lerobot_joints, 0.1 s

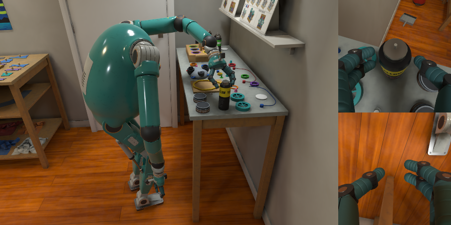R joints 8 35 -61 64 4 -28 -25, 41 -310 314, -1 -1 -100, -1 100 -1, 30, tips 0 -24 145, 12 23 147, -12 23 147. L joints 122 11 -86 76 106 -31 81, 396 -346 947, -5 -74 -67, -100 8 -1, 60, tips 0 39 145, 12 -38 147, -12 -38 147. Torso joints 413. Base. Camera -216 -1256 1435, 29 81 -51, 93 -36 -4
{"right_j1.pos": 7.7, "right_j2.pos": 35.1, "right_j3.pos": -61.4, "right_j4.pos": 63.9, "right_j5.pos": 4.3, "right_j6.pos": -27.6, "right_j7.pos": -25.2, "right_grip.pos": 23, "right_thumb_x.pos": 0.0, "right_thumb_y.pos": -24.0, "right_thumb_z.pos": 145.5, "right_index_x.pos": 11.5, "right_index_y.pos": 22.6, "right_index_z.pos": 146.6, "right_middle_x.pos": -11.5, "right_middle_y.pos": 22.6, "right_middle_z.pos": 146.6, "left_j1.pos": 122.4, "left_j2.pos": 10.8, "left_j3.pos": -86.1, "left_j4.pos": 76.0, "left_j5.pos": 105.9, "left_j6.pos": -31.3, "left_j7.pos": 81.3, "left_grip.pos": 48, "left_thumb_x.pos": 0.0, "left_thumb_y.pos": 39.0, "left_thumb_z.pos": 145.4, "left_index_x.pos": 11.5, "left_index_y.pos": -37.9, "left_index_z.pos": 146.8, "left_middle_x.pos": -11.5, "left_middle_y.pos": -38.0, "left_middle_z.pos": 146.6, "t1.pos": 413.4, "forward.pos": 0.0, "left.pos": 0.0, "turn_left.pos": 0.0}

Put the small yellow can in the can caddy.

{"right_j1.pos": 7.7, "right_j2.pos": 35.1, "right_j3.pos": -61.4, "right_j4.pos": 63.9, "right_j5.pos": 4.3, "right_j6.pos": -27.6, "right_j7.pos": -25.1, "right_grip.pos": 23, "right_thumb_x.pos": 0.0, "right_thumb_y.pos": -23.7, "right_thumb_z.pos": 145.7, "right_index_x.pos": 11.5, "right_index_y.pos": 22.6, "right_index_z.pos": 147.1, "right_middle_x.pos": -11.5, "right_middle_y.pos": 22.6, "right_middle_z.pos": 147.1, "left_j1.pos": 122.1, "left_j2.pos": 9.8, "left_j3.pos": -86.4, "left_j4.pos": 75.1, "left_j5.pos": 105.5, "left_j6.pos": -30.9, "left_j7.pos": 81.4, "left_grip.pos": 41, "left_thumb_x.pos": 0.0, "left_thumb_y.pos": 34.0, "left_thumb_z.pos": 145.4, "left_index_x.pos": 11.5, "left_index_y.pos": -32.9, "left_index_z.pos": 146.8, "left_middle_x.pos": -11.5, "left_middle_y.pos": -33.0, "left_middle_z.pos": 146.6, "t1.pos": 413.3, "forward.pos": 0.0, "left.pos": 0.1, "turn_left.pos": 0.0}
